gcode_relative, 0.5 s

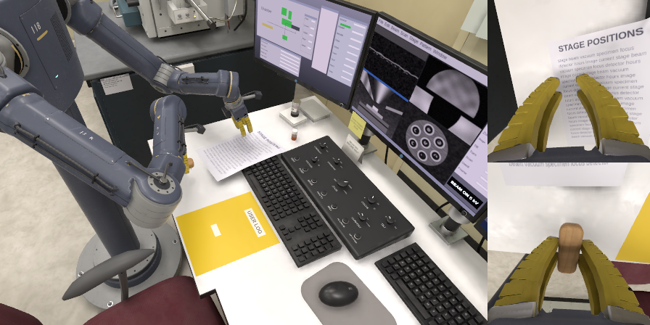R 381 -78 808, 0 0 -100, 36 -93 0, 33. L 615 129 799, 26 15 -95, 39 -92 -4, 28. Camera 565 -848 1616, 3 69 -72, 100 -5 0

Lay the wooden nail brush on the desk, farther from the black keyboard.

T1 G91 G1 X-5.5 Y11.5 Z-22.2 A0.0 B0.0 C0.0 S2.8
T2 G91 G1 X-17.9 Y-7.3 Z-12.9 A-3.2 B5.6 C-1.1 S16.2
